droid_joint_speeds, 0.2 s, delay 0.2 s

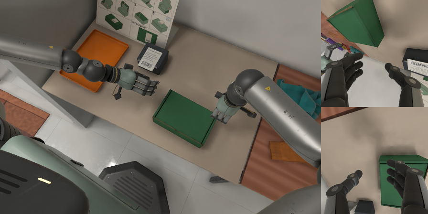R joints 103 32 -117 98 -64 -2 -27, 587 -179 150, 18 0 -98, -98 -3 -18, 58, tips 0 -39 145, 23 37 147, 0 37 146, -23 38 146. L joints 83 68 -115 126 -8 -15 18, 517 130 166, 53 -62 -58, 44 79 -43, 52, tips 0 34 145, 23 -36 146, 0 -35 146, -23 -36 147. Torso joints 761. Base. Camera 186 -109 942, 32 17 -93, 53 -85 2

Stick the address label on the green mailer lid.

[0.00, 0.00, 0.00, 0.00, 0.00, 0.00, 0.00, 0.53, 0.000, 0.000, 0.000, 0.000, 0.000, 0.000, 0.000, 0.000, 0.000, 0.000, 0.000, 0.000, -0.55, -0.04, -0.05, -0.07, 1.11, -0.24, 0.15, 0.64, 0.000, -0.013, -0.005, 0.000, 0.000, 0.000, 0.000, 0.000, 0.000, 0.000, 0.000, 0.000, 0.000, 0.000, 0.000, 0.00]
